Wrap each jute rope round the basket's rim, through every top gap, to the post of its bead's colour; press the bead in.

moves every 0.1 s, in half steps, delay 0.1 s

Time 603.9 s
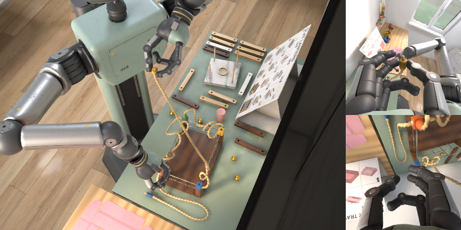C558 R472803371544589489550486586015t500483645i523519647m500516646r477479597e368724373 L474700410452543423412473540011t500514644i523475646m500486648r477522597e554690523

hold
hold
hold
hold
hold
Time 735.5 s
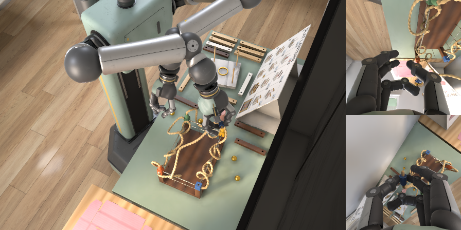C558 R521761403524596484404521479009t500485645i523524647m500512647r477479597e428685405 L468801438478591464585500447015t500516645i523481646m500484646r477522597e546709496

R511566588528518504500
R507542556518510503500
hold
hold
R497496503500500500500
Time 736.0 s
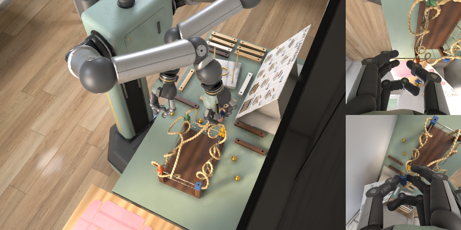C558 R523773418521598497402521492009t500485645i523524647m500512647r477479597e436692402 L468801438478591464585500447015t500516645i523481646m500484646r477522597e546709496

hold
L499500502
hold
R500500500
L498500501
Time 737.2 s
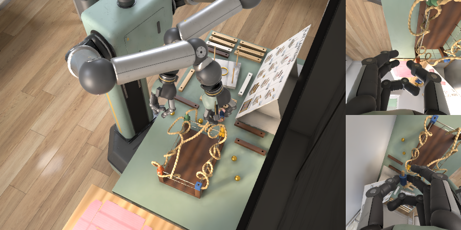C558 R522776418520598501402520497009t500485645i523524647m500512647r477479597e435695399 L468801439478591464585500447015t500516645i523481646m500484646r477522597e546709495

R430604460546530506500e429590427 L499500496
R425586455542528507500e421582441 L503496490
R426566453536524506500e419572455 L507492481
R430546452530520504500 L516490463499500502500
R436532453524518504500 L524488442
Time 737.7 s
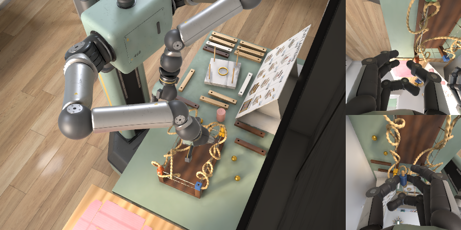C558 R503802407519592534405509529009t500485645i523524647m500512647r477479597e415718380 L469800435478591464585500447015t500516645i523481646m500484646r477522597e546710495

R444522456520514503500 L534484420498500501500
R452514462515510504500 L536482414
R470506479 L523488446
L506494485
hold
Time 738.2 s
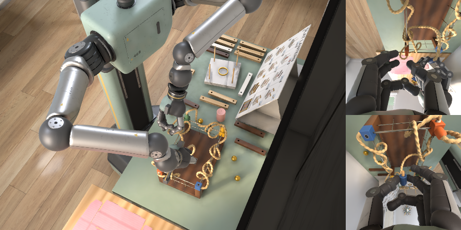C558 R490808396521586547409500541009t500485645i523524647m500512647r477479597e401726378 L476797417477590464585500447015t500516645i523481646m500484646r477522597e545712493

L500498506
R499498502500500500500
hold
hold
hold
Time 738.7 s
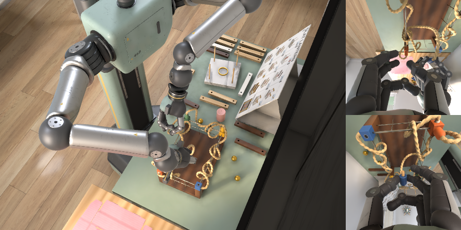C558 R490808396521586547409500541009t500485645i523524647m500512647r477479597e401726378 L476797417477590463585500447015t500516645i523481646m500484646r477522597e545712493

L546506490496492501500e520508518
L590514475495484503500e537520531
L594522466495484503500e532528521
L571528459496488501500e516528502
L532528459
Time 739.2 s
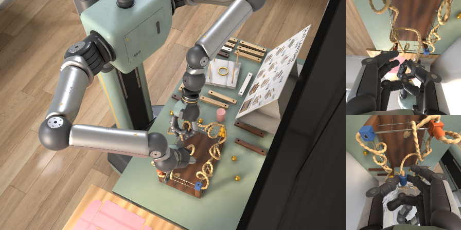C558 R490808396521586547409500541009t500485645i523524647m500512647r477479597e401726378 L490800412479589459589500454015t500516645i523481646m500484646r477522597e551715497

L499524465
R497498503 L491514479
hold
L501498504
hold
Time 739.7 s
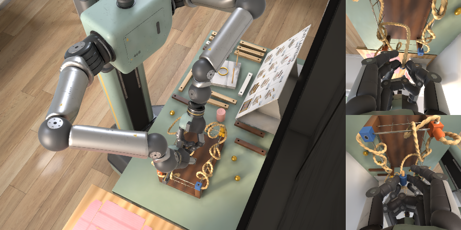C558 R489808396521586547409500541009t500485645i523524647m500512647r477479597e401726378 L493806404480589458590499456015t500516645i523481646m500484646r477522597e549720493

hold
L499498502
hold
L499496502
hold
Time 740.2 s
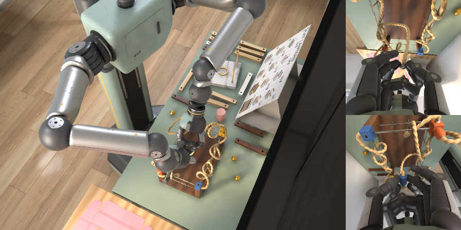C558 R490808396521586547409500541009t500485645i523524647m500512647r477479597e401726378 L494806404480588458590499456015t500516645i523481646m500484646r477522597e549720493

hold
hold
Lt500494500i500515496m500512498
hold
Li500515496
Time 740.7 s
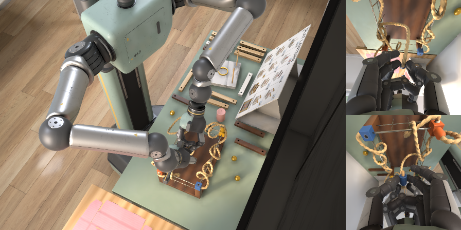C558 R490808396521586547409500541009t500485645i523524647m500512647r477479597e401726378 L494805404480588458590499456008t500514645i523487645m500488646r477522597e549719493

Li500509498
hold
Li500503499
hold
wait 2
Rt500490500m500505499
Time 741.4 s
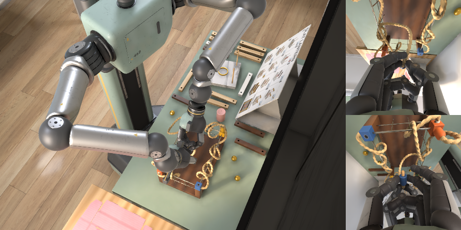C558 R490808396521586547409500541009t500485645i523524647m500512647r477479597e401726378 L494805404480588458590499456004t500512645i523499642m500491646r477522597e549719493

Rt500491499
hold
Rt500495500m500507501
Rt500499501
hold
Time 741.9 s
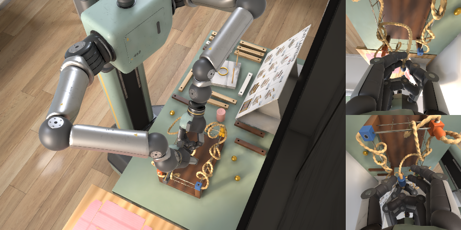C558 R490808396521586547409500541024t500476644i523524647m500518647r477479597e401726378 L494805404480588458590499456004t500512645i523499642m500491646r477522597e549719493

Rm500502500
Rt500501500
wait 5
R501496504
hold
R499498504
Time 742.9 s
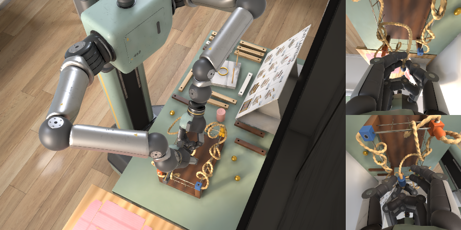C558 R490808396521586547409500541026t500477645i523524647m500521647r477479597e401726378 L494806404480588458590499456004t500512645i523499642m500491646r477522597e549719493

hold
R497498497 L501498504
R487490472 L504504509
R477486442498500499500 L506516514
R470512421494502500500 L508538508502500501500
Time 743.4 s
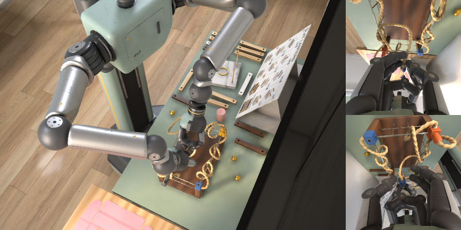C558 R487807390521586547409500541026t500477645i523524647m500521647r477479597e400725378 L495807405480588458590499456004t500512645i523499642m500491646r477522597e550720494

R471548417493502504500 L508558500502498499500
R475572427493500504500 L505572495502498499500
R480580443493500502500 L503574490502500499500e488538474
R487586463 L499572489502500499500e487540473
R495586482498500501500 L492568490e483546470
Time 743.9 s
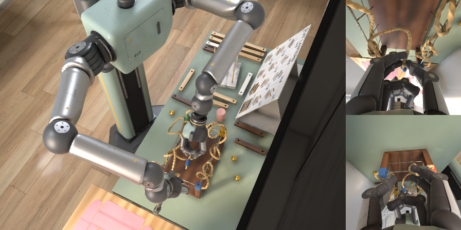C558 R481825372519588542409500541026t500477645i523524647m500521647r477479597e404731376 L496826403481590460590500457004t500512645i523499642m500491646r477522597e549731488

R497568495498500501500 L490564491501500498500
R499542502 L490552491
R501516502 L492526498500500500500
hold
R501496504 L499498504
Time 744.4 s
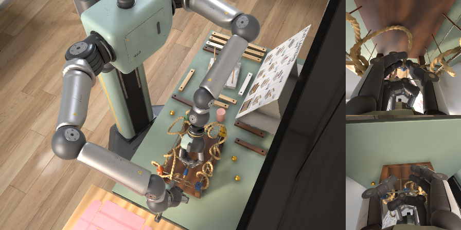C558 R481836370519589542409500541026t500477645i523524647m500521647r477479597e407737376 L494837401482590461590499457004t500512645i523499642m500491646r477522597e546738484

hold
L499498502
R499498502
hold
hold
R500502508 L492498492
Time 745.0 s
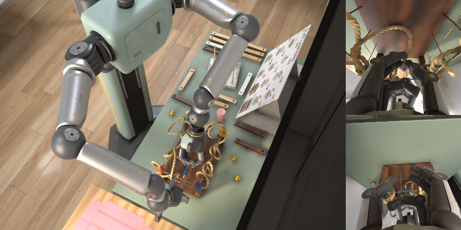C558 R481836371519589542409500541026t500477645i523524647m500521647r477479597e407737376 L494837401482590461590499457004t500512645i523499642m500491646r477522597e546738484

R502508517502498499500 L483498472502500501500
R502508521504498499500 L477502463
R504506522 L479504463498500501500
R508504523 L483504464493500502500
R510502525 L488502468493500502500
